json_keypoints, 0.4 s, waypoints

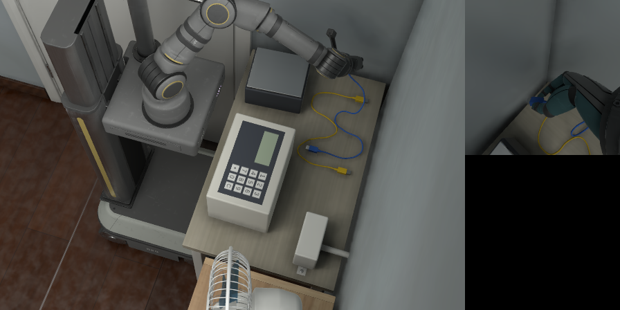R 508 244 156, -37 51 -77, 92 27 -27, 3, tips 13 29 104, 13 51 105, 6 38 52. Base. Camera 524 -850 1742, -13 41 -90, 96 29 0
{"arm": {"points": [552.6, 183.2, 248.6, 497.0, 241.3, 158.8, 518.5, 247.5, 152.6], "thumb": [13.1, 28.7, 103.9], "index": [13.0, 51.5, 104.9], "middle": [5.8, 37.6, 52.3]}, "base": [0.0, 0.0, 0.000]}

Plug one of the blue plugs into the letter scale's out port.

{"arm": {"points": [506.1, 154.3, 270.3, 488.5, 233.0, 180.8, 507.6, 229.3, 176.1], "thumb": [15.1, 48.5, 95.9], "index": [16.0, 33.2, 97.4], "middle": [5.7, 37.8, 53.0]}, "base": [0.1, 0.4, 0.000]}
